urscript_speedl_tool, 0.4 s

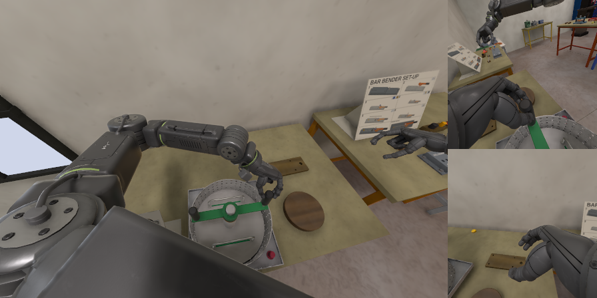R 493 367 291, -64 77 -1, -2 0 100, 45, tips 12 11 105, 20 68 105, 5 68 105, -8 34 55, -18 33 50. L 134 433 170, 8 89 -44, -99 0 -17, 19, tips 13 -22 104, 21 -54 105, 5 -54 105, -9 -35 47, -18 -35 43. Base. Head 21 52. Camera 724, 0 78 62, 100 0 0

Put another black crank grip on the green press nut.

speedl(in_tool([0.000, 0.000, 0.000, 0.00, 0.00, 0.00]), a=5) # right
rq_move(115) # right
set_thumb([0.000, 0.000, 0.000]) # right
set_index([0.000, 0.000, 0.000]) # right
set_middle([0.000, 0.000, 0.000]) # right
set_ring([0.000, 0.000, 0.000]) # right
set_little([0.000, 0.000, 0.000]) # right
speedl(in_tool([-0.017, -0.001, 0.033, 0.00, 0.00, 0.00]), a=5) # left
rq_move(241) # left
set_thumb([0.000, 0.000, 0.000]) # left
set_index([0.000, 0.000, 0.000]) # left
set_middle([0.001, -0.002, 0.002]) # left
set_ring([0.000, 0.000, 0.000]) # left
set_little([0.000, 0.000, 0.000]) # left
set_base([0.000, 0.000, 0.000])
set_head([0.00, 0.00])
